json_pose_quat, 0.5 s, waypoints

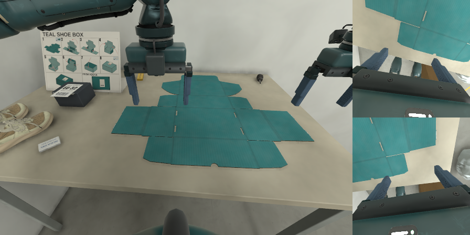R 428 -371 185, 1 1 -100, -1 -100 -1, 110. L 415 37 199, 0 0 -100, 0 -100 0, 110. Base. Head 0 39. Camera 115 0 383, 78 0 -63, 0 -100 0
{"right": {"position": [0.428, -0.371, 0.185], "rotation": [0.005, -1.000, 0.005, -0.003], "gripper": 0.110}, "left": {"position": [0.415, 0.037, 0.199], "rotation": [0.000, 1.000, 0.000, 0.000], "gripper": 0.110}, "base": [0.000, 0.000, 0.000], "head": [-0.001, 0.680]}

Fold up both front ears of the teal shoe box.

{"base": [0.064, -0.066, -0.034]}
